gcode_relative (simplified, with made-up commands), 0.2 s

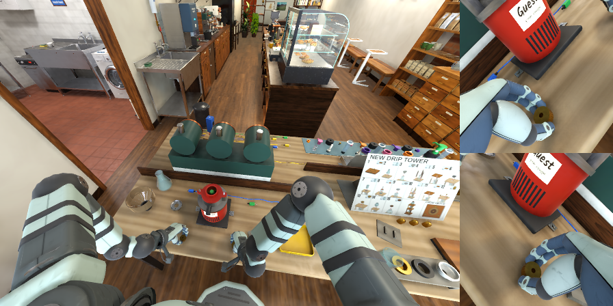R 325 33 813, -5 21 -98, 97 25 0, 18, tips 12 23 104, 20 52 105, 5 55 105, -9 36 47. L 313 259 813, -4 -20 -98, -98 17 1, 19, tips 13 -24 104, 20 -56 105, 5 -55 105, -8 -36 47. Base. Head 10 45. Camera 133 17 1564, 70 12 -71, 17 -98 0

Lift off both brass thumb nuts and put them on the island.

T1 G91 G1 X0.0 Y0.0 Z0.0 A0.0 B0.0 C0.0 S3.2
T2 G91 G1 X-0.1 Y0.6 Z0.8 A0.0 B0.0 C0.0 S18.2
T2 M100 (thumb) -0.9 9.2 2.5
T2 M100 (index) 0.5 -4.6 1.3
T2 M100 (middle) 0.0 -3.8 1.9
